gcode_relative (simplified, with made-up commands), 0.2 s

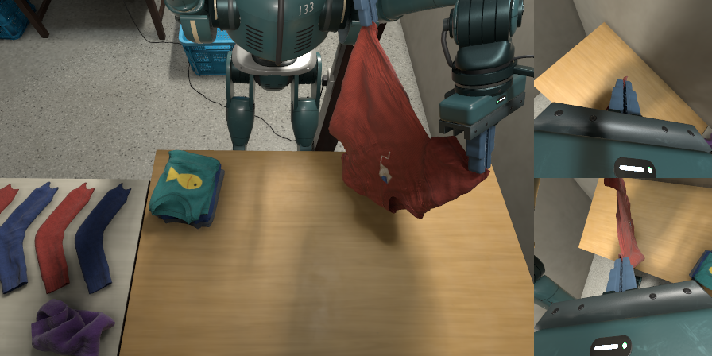R 341 136 503, 41 38 -83, 52 -85 -13, 2. L 589 290 445, 51 32 -80, 54 -84 1, 3. Base. Camera 817 -41 859, -43 2 -90, 0 100 2

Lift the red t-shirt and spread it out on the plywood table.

T1 G91 G1 X0.0 Y12.6 Z-5.9 A0.1 B-0.5 C-0.9 S0.0
T2 G91 G1 X8.8 Y5.1 Z15.7 A2.5 B-3.2 C-2.3 S3.3
